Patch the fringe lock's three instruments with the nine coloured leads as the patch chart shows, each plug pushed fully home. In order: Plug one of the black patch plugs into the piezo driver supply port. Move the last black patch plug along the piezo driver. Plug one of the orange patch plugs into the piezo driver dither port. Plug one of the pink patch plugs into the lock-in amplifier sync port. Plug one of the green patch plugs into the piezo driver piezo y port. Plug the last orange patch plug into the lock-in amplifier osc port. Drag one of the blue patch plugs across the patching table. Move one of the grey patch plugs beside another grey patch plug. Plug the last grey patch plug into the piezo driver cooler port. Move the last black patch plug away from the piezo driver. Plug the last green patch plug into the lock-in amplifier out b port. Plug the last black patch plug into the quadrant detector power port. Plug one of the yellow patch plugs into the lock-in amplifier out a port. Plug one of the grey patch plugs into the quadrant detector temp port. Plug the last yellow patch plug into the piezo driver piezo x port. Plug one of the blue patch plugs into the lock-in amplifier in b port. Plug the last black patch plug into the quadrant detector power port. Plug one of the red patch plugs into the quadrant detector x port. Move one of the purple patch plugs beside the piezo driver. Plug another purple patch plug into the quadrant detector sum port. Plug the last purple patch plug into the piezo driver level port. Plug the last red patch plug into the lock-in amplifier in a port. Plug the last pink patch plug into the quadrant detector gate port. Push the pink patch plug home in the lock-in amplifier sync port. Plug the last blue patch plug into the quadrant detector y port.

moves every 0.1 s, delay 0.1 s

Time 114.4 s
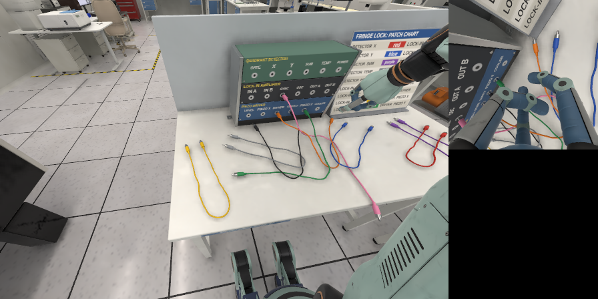C549 R608575368491587549516549415026t500529608i515509646m485508646e564515268 E491549

B500462500
B500462500
B500462500
B500461500
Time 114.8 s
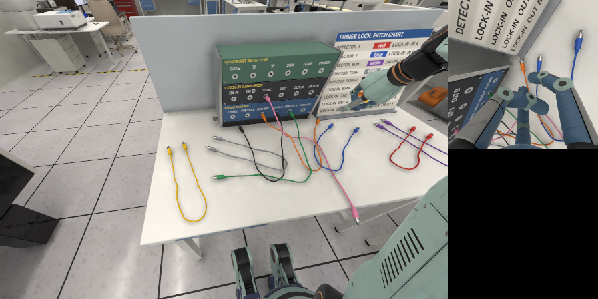C549 R608575368491587549516549415026t500529608i515509646m485508646e564515268 E491549

B500461500
B500462500
B500463500
B500465500
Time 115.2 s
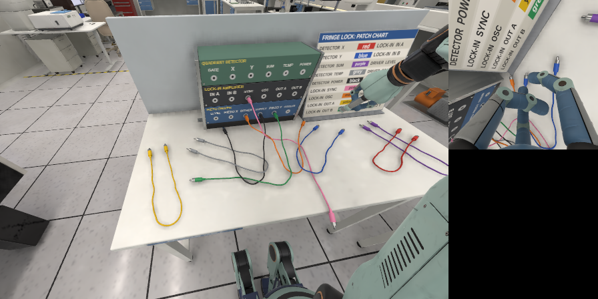C549 R608576368491587549516549415026t500529608i515509646m485508646e563515268 E491549

B500466500
B500468500
B500469500
B500472500
